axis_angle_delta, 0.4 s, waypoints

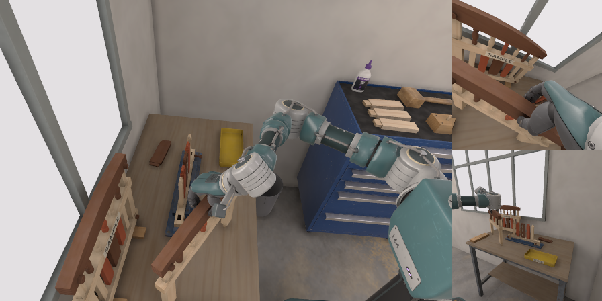R 575 -101 311, 0 0 -100, 87 -49 0, 26, tips 16 26 124, 24 67 125, 6 67 125, -11 43 56, -22 42 51. Base. Camera 563 331 951, -4 -72 -70, -100 -3 9

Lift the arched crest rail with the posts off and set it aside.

position: 0.0 0.0 0.0; rotation: 0.02 0.10 0.99 0.6; gripper: 4.1; thumb: 0.0 -0.9 0.0; index: 0.0 0.9 0.0; middle: 0.0 0.9 0.0; ring: 0.0 -0.2 0.2; little: 0.0 -0.1 0.1
base: 0.0 0.0 0.0
